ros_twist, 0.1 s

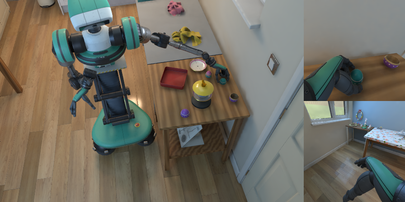R 384 -160 242, 54 10 -84, 18 -98 0, 96, tips 15 -12 123, 21 106 124, 4 106 125, -13 107 122, -28 104 102. L 197 805 17, 66 -4 -75, -6 -100 0, 36, tips 15 -12 124, 15 -82 126, 6 -43 74, -10 -40 66, -21 -39 59. Base. Camera 1334 95 1448, -60 9 -79, 22 97 -6

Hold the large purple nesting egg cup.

right_twist: {linear: {x: 0.000, y: 0.000, z: 0.000}, angular: {x: 0.00, y: 0.00, z: 0.00}}
right_gripper: {position: 0.096}
right_thumb: {thumb_x: 0.000, thumb_y: 0.000, thumb_z: 0.000}
right_index: {index_x: 0.000, index_y: 0.000, index_z: 0.000}
right_middle: {middle_x: 0.000, middle_y: 0.000, middle_z: 0.000}
right_ring: {ring_x: 0.000, ring_y: 0.000, ring_z: 0.000}
right_little: {little_x: 0.000, little_y: 0.000, little_z: 0.000}
left_twist: {linear: {x: 0.000, y: 0.000, z: 0.000}, angular: {x: 0.00, y: 0.00, z: 0.00}}
left_gripper: {position: 0.035}
left_thumb: {thumb_x: -0.005, thumb_y: -0.015, thumb_z: 0.000}
left_index: {index_x: 0.000, index_y: 0.013, index_z: 0.000}
left_middle: {middle_x: 0.000, middle_y: 0.000, middle_z: 0.000}
left_ring: {ring_x: 0.000, ring_y: 0.000, ring_z: 0.000}
left_little: {little_x: 0.000, little_y: 0.000, little_z: 0.000}
cmd_vel: {linear: {x: 0.000, y: 0.000}, angular: {z: 0.00}}
